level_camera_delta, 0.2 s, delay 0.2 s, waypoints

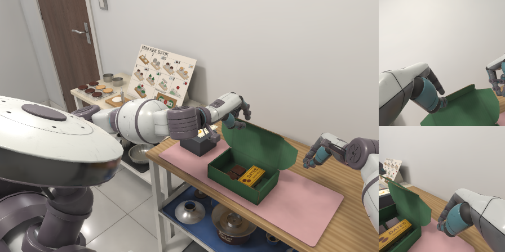R 380 605 734, -35 88 31, 37 -17 91, 0, tips 21 49 153, 26 65 155, 9 54 85. L 173 495 818, 57 72 40, -48 69 -54, 1, tips 22 -43 153, 24 -74 155, 9 -55 85. Base. Camera 750, -1 53 85, 100 1 0

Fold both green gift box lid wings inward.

R500500500t500502499i500497499m500500500 L437495546478518509501t500501500i499501500m499501508 B501500500
